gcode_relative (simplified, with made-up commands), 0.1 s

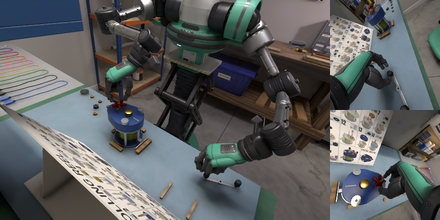R 513 -25 177, 2 -2 -100, 84 -55 3, 18, tips 15 24 124, 16 70 125, 6 43 74, -10 40 66, -21 39 60. L 485 350 70, 3 -1 -100, -33 94 -2, 32, tips 15 -23 124, 24 -70 125, 6 -70 125, -10 -40 66, -21 -39 60. Base. Camera 857 358 525, -70 -38 -60, -56 82 12

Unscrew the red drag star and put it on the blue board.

T1 G91 G1 X0.3 Y0.0 Z-5.0 A0.0 B-0.2 C-0.8 S18.3
T2 G91 G1 X0.0 Y0.0 Z0.0 A0.0 B0.0 C0.0 S31.9
